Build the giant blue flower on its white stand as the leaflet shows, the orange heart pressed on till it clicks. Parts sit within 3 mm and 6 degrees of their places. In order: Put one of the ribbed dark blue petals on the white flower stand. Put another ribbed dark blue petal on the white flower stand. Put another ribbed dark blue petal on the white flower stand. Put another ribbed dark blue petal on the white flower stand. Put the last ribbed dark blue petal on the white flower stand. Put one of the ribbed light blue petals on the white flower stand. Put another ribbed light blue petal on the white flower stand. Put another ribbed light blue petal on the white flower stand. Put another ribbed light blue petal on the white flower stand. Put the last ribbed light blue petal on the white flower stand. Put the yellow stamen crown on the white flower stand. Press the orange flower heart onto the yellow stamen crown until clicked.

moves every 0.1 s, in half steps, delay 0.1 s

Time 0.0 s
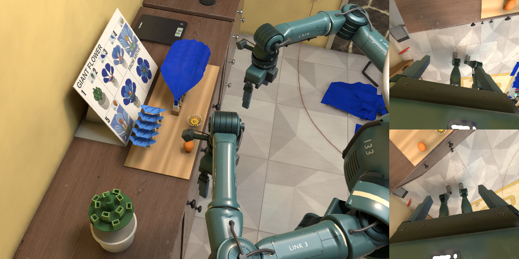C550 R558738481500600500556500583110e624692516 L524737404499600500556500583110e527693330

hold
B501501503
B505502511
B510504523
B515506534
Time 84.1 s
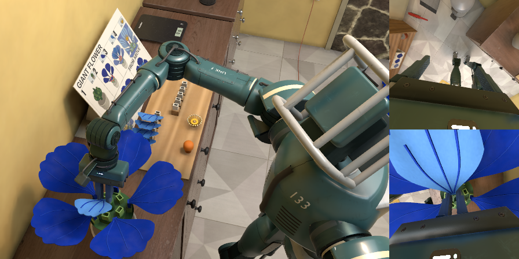C550 R455748392494597476402500521011e495696471 L503737306499600500479500598110e559693257

R499512499
R500512497
R501512499
R500512500
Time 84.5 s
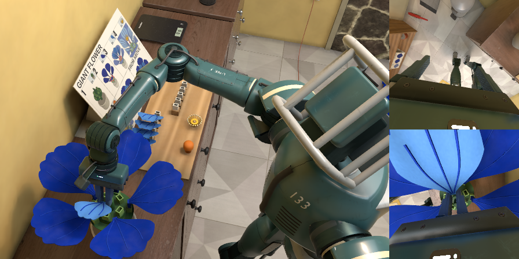C550 R454751392495597477403500522011e495697470 L503737306499600500479500598110e559693257

R500510500
R500510500
R500510500
R500510500
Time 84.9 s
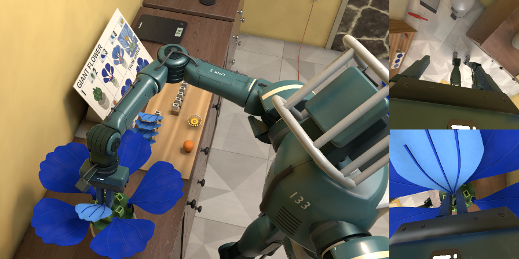C550 R455753392495597476403500522011e494698470 L503737306499600500479500598110e559693257

R500510500
R500512500
R500512500
R500512500501500499500
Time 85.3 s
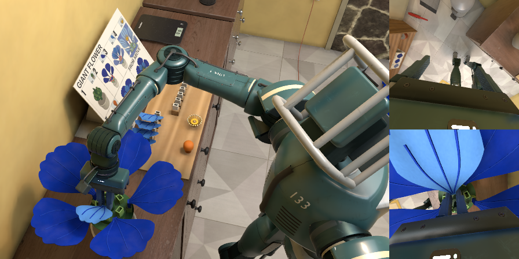C550 R455755392495597476403500522011e494699470 L503737306499600500479500598110e559693257

R499510501
R499510501
R500510500
R500512500
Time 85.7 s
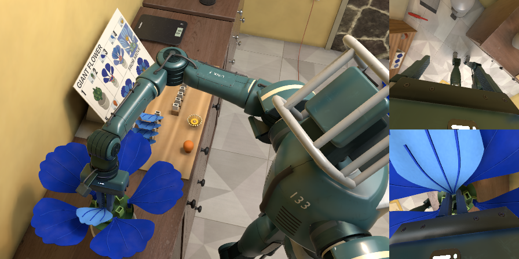C550 R454757392495597477402501522011e494700470 L503737306499600500479500598110e559693257

R500512500500500500508
R499508501
hold
R500500500
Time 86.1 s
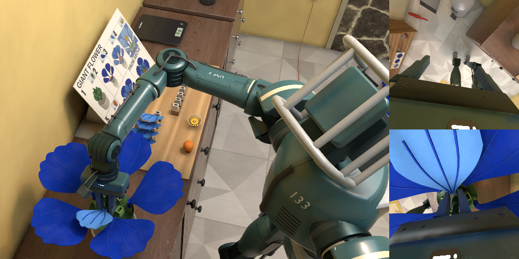C550 R454759392495597477403501522019e494701470 L503737306499600500479500598110e559693257

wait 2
R500496500
R501480504
R502462509
R503442516e508468512
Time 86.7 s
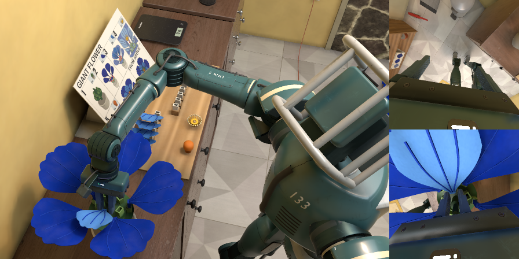C550 R454758392495597477403501522019e494700470 L503737306499600500479500598110e559693257

R504424520500500500507
R508410533
R512406550
R518426580
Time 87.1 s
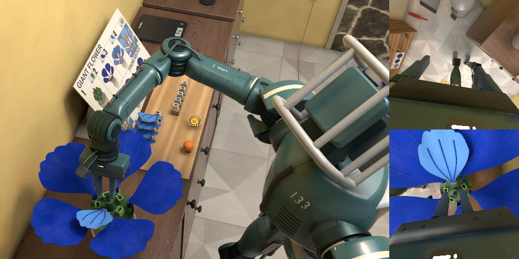C550 R456742397495597477403500522026e497693474 L503737306499600500479500598110e559693257

R522452606
R525478622501498499500e563504586
R528492625e571508584
R527500628
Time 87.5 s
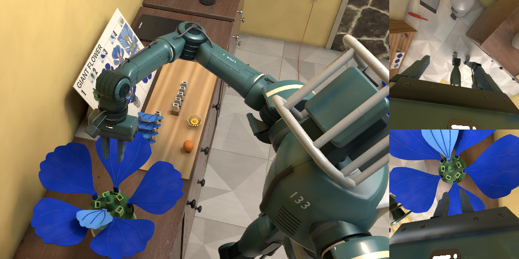C550 R460731417495597477402500522026e507692489 L503737306499600500479500598110e559693257

R526506626503500500500
R526514626
R526526623
R525540619501500499500
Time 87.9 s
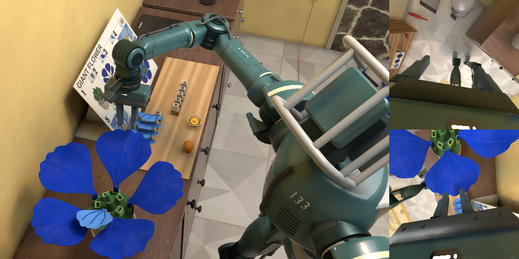C550 R466732445495597478402500522026e524697505 L503737306499600500479500598110e559693257

R526554614
R523564608
R522568606503500500500
R522570606
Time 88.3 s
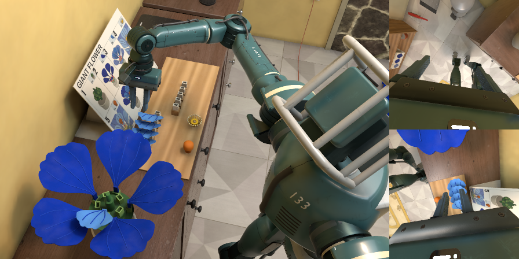C550 R472742469496597478402500521026e541703513 L503737306499600500479500598110e559693257

R523570605
R522574606503500500500
R521576602
R517582583
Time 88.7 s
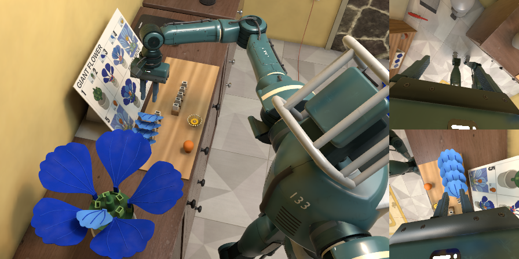C550 R477758492496598479402500521026e553705516 L503737306499600500479500598110e559693257

R513592563
R506588534
R502580511
R500562500
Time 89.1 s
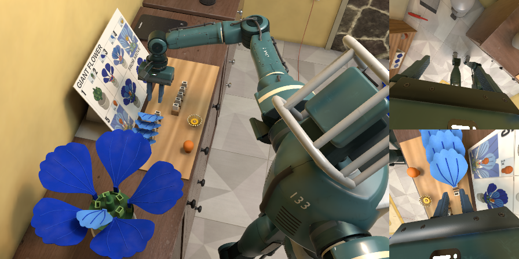C550 R480777506496598479402500521026e555705516 L503737306499600500479500598110e559693257

R500544500
R499524501
R500508500
hold
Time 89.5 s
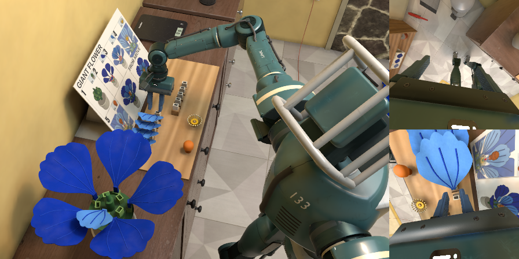C550 R480787506496598479402500521026e552706516 L503737306499600500479500598110e559693258

hold
R499516499501500499500
R499534499500502497500
R499542499
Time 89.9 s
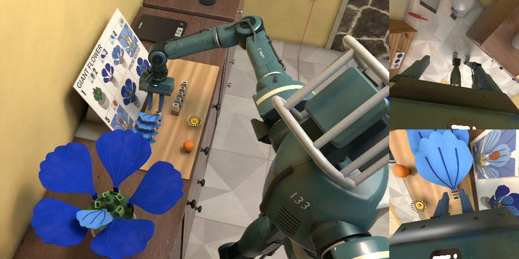C550 R480788506496598479402500521026e552706516 L503737306499600500479500598110e559693258

R500538500500500500500
R500526500
R501518501
hold
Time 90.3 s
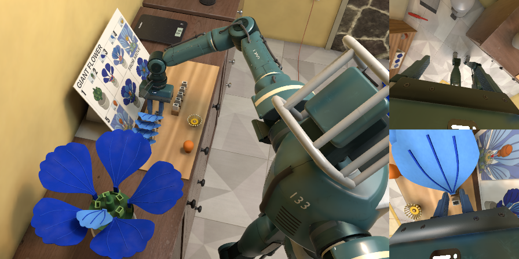C550 R480796506497598479402501522026e548706515 L503737306499600500479500598110e559693258

hold
hold
R500500500500500500496
hold
R500500500500500500496
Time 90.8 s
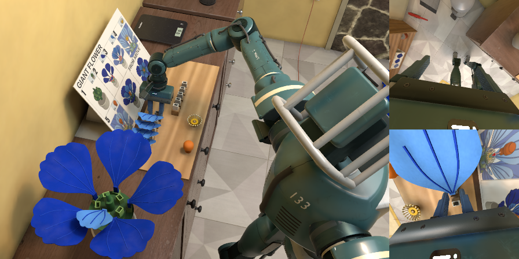C550 R480797506496598479402501522026e548707515 L503737306499600500479500598110e559693258

R500500500500500500496
hold
R500500500500500500496
hold
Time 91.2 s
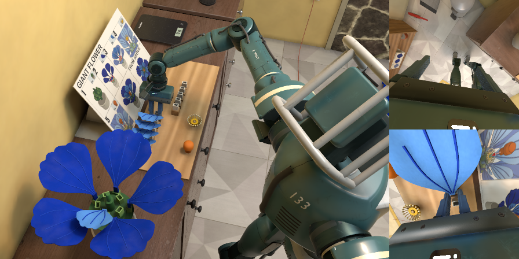C550 R480797506496598479402501522018e548707515 L503737306499600500479500598110e559693258

R500500500500500500496
hold
R497500500500500500497
hold
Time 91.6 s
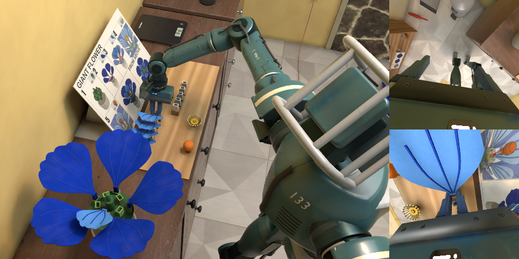C550 R480797506497598479402501522012e548707515 L503737306499600500479500598110e559693258

hold
R497500500499500501500
R499500501494500502500
R499496501493500504500
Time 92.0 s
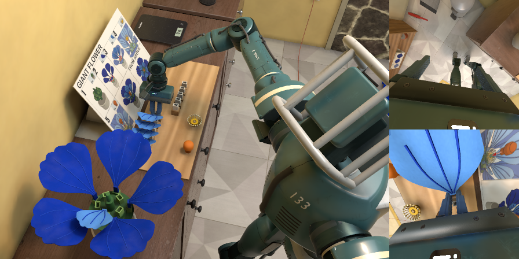C550 R480797506497598479402502521011e547707515 L503737306499600500479500598110e559693258

R499492501
R499488501
R500484500
R500486500
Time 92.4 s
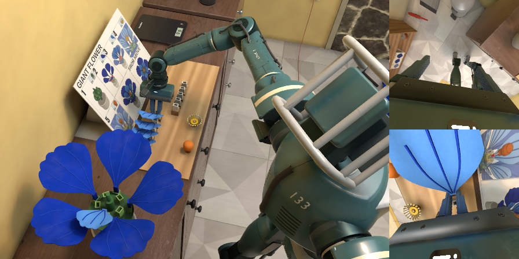C550 R480795506496597476402501521011e548706515 L503737306499600500479500598110e559693258

hold
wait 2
R500500500
R500496500
R500482500
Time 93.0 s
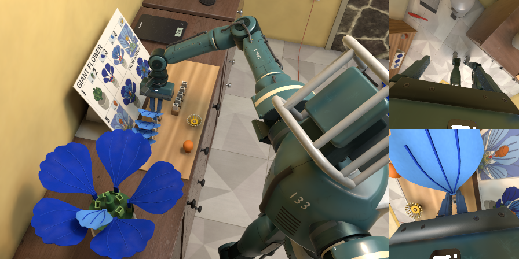C550 R480794506495597476402501521011e549706515 L503737306499600500479500598110e559693258

R500466500
R500448500
R500430497
R499414487499496499500
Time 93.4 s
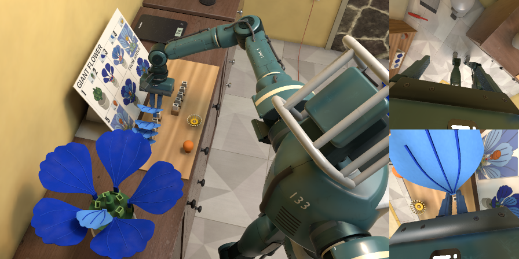C550 R480787506495597476402500522011e552705516 L503737306499600500479500598110e559693258

R497402473499490499500
R492400448500480500500
R488406426500472500500
R486414411500468500500
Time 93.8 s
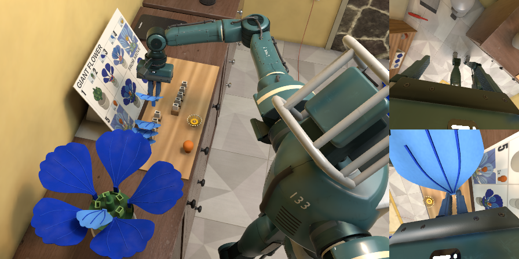C550 R479766500497597475401500514011e555704516 L503737306499600500479500598110e559693258

R485420407499464499500
R485422404499462499500
R485420404500462500500
R486422406500464500500
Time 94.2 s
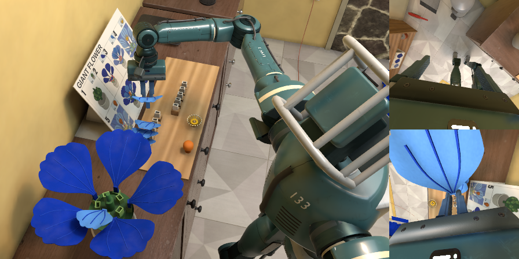C550 R476748481504597475401501488011e545704514 L503737306499600500479500598110e559693258

R486422403500464500500e423480467
R484428400499462499500e419472460
R481434397500462500500e417468451
R481450388500464500500
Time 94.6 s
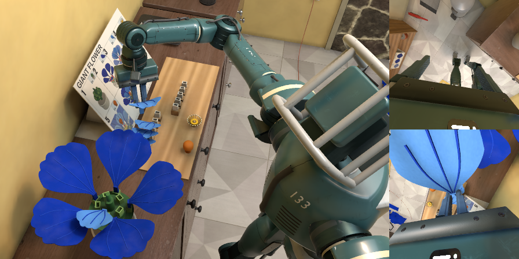C550 R472732460510597478408501461011e529700508 L503737306499600500479500598110e559693257

R482466383500464500500
R480484381497464500500
R478496378497462500500e428480422
R478500375499462501500
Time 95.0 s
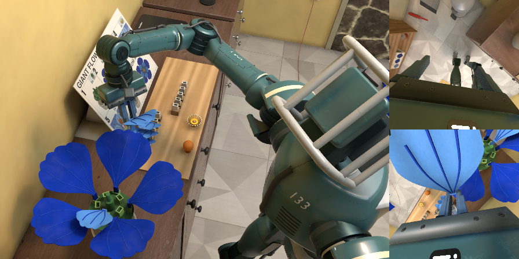C550 R468723435516597481422501437011e511695494 L503737306499600500479500598110e559693258

R479500377499464501500
R479508380500468500500
R479520385500474500500
R483550408499482501500e468510424
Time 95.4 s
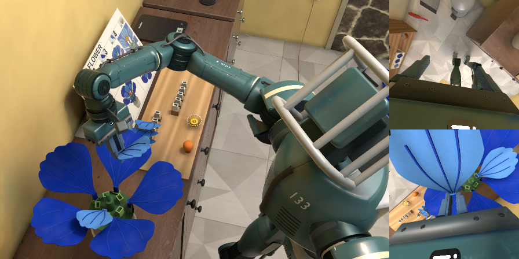C550 R463724409521597486442501419011e497692473 L503737306499600500479500598110e559693258

R488576438499492501500
R493582474499498501500
R498576494
R499562501
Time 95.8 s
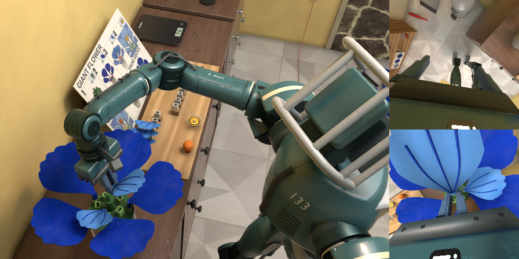C550 R460738394522597488449501414011e492697461 L503737306499600500479500598110e559693258

R499544501
R499524501
hold
hold
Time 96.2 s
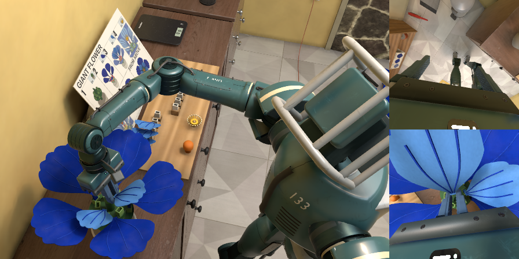C550 R460748394522597487449500414011e491702462 L503737306499600500479500598110e559693258

hold
R500502500
R501506499
R503510500501500501500
R503512500
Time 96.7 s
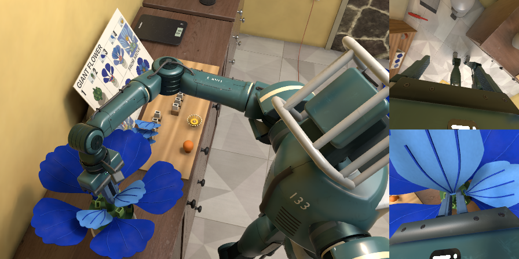C550 R460748394521597487449500414011e491702463 L503737306499600500479500598110e559693258

R501512501
R501512501501500499500
R501510499
R501510499
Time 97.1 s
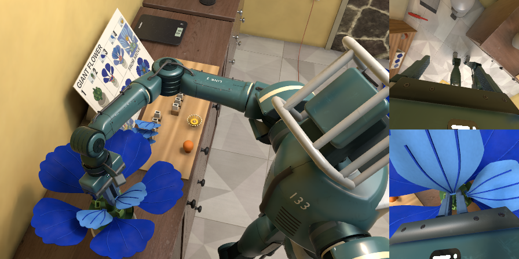C550 R461751395521597488449501414011e492703463 L503737306499600500479500598110e559693258

R500510500
R500512500
R500512500e500498500
R500510500
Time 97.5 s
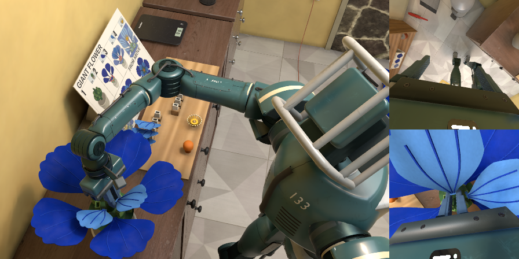C550 R461753394521597488449501414011e491704463 L503737306499600500479500598110e559693258

R500508500
R500512500
R499512501
R499510501
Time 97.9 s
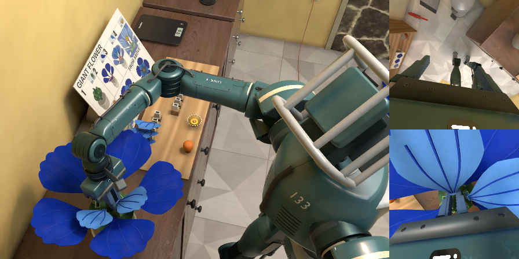C550 R461755394521597488449501414011e491705463 L503737306499600500479500598110e559693258

R499510501
R499510501
R499512501
R499512501501500501508
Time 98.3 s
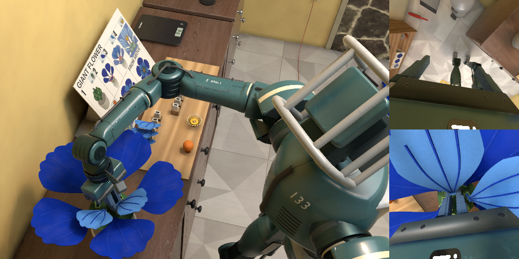C550 R461758394522597488449501414011e492706463 L503737306499600500479500598110e559693258

hold
R500502500500500500500
R501500499
hold
hold
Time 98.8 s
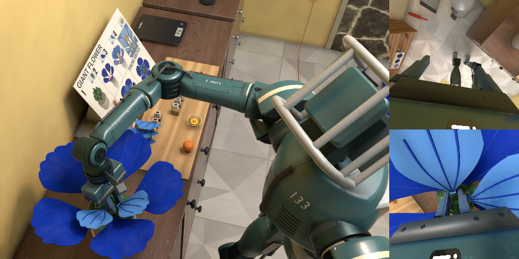C550 R461759395521597489449501414019e492706463 L503737306499600500479500598110e559693258

hold
R496482501
R493460504
R487440506
R485430510500500500507
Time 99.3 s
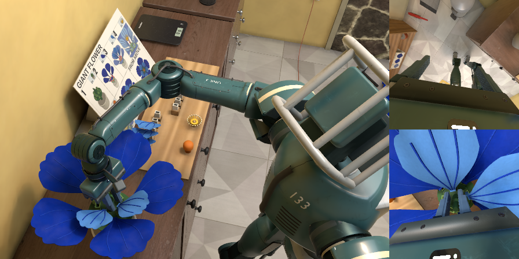C550 R460755395521597488449501414019e491705463 L503737306499600500479500598110e559693258

R484414522500506500500e503456503
R486406539500512500500e509450516
R497422569500522500500
R509448598500530500500
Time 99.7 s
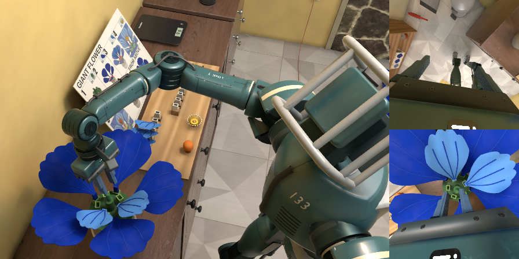C550 R457737400520597488445501416026e492696464 L503737306499600500479500598110e559693258

R520476616500536500500
R525492619500538500500
R528500619501540501500e572506599
R528504619503540500500
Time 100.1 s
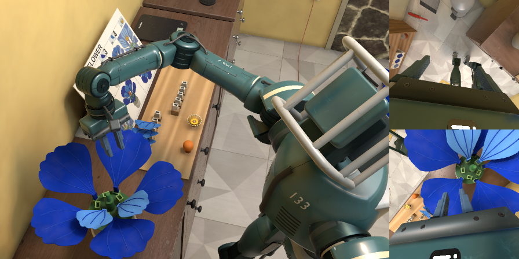C550 R460730423516597483426500433026e503696484 L503737306499600500479500598110e559693258

R528510622501538499500
R525520619501538499500
R524536615501540499500
R524552609500540500500
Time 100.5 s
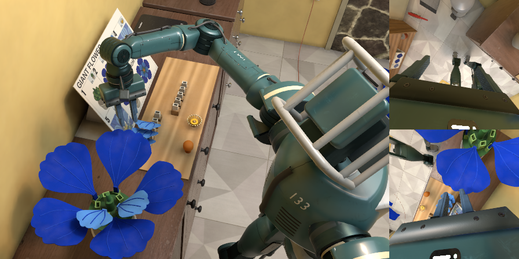C550 R466733449510597480410500457026e520699502 L503737306499600500479500598110e559693258

R523566602501538501500
R521574599503538500500
R519578598503540500500
R521578596501540499500
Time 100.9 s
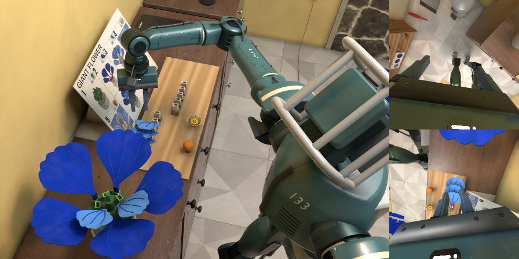C550 R472746471503598478401500485026e538704512 L503737306499600500479500598110e559693258

R520578595500538500500
R518582590501534501500
R515590575503526500500
R511592552503516500500
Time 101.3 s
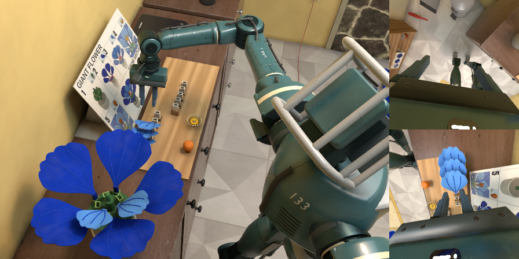C550 R476763491497598479401500514026e552705516 L503737306499600500479500598110e559693258

R505586527501508501500
R502576509
R500560500
R500544500
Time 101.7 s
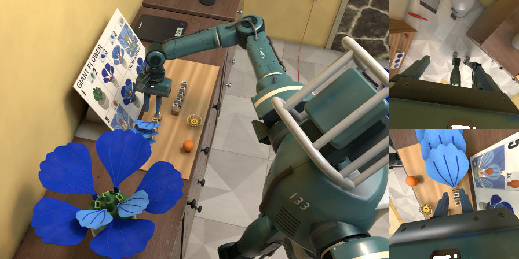C550 R478782498495598480402500521026e552705516 L503737306499600500479500598110e559693258

R500522500
hold
R500500500
hold
R500502500
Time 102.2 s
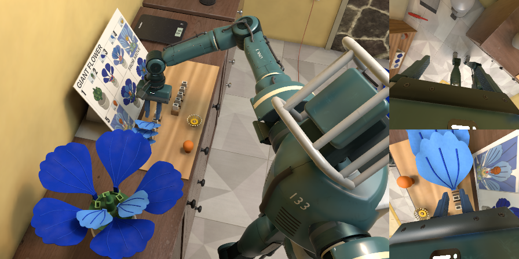C550 R478788498495598480402500521026e550706516 L503737306499600500479500598110e559693258

R500516500500502497500
R500534500
R500540500
R500538500
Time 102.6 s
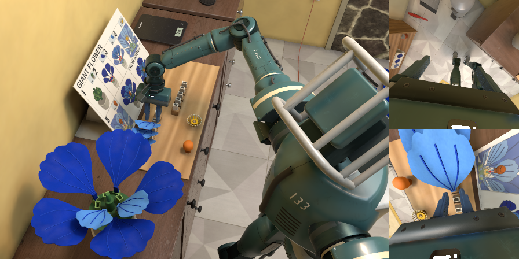C550 R478793498497598480402501522026e548706515 L503737306499600500479500598110e559693258

R500528500
R500518500
hold
hold
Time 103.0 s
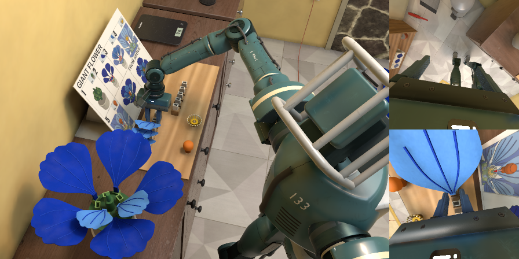C550 R478798498496598480402501522026e546707514 L503737306499600500479500598110e559693258

hold
R500500500500500500496
hold
R500500500500500500496
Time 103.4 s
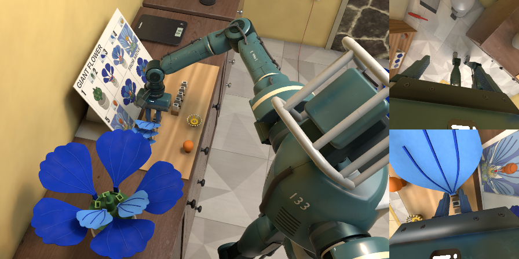C550 R478798499496598480402501522022e546707514 L503737306499600500479500598110e559693258

hold
R500500500500500500496
hold
R500500500500500500496
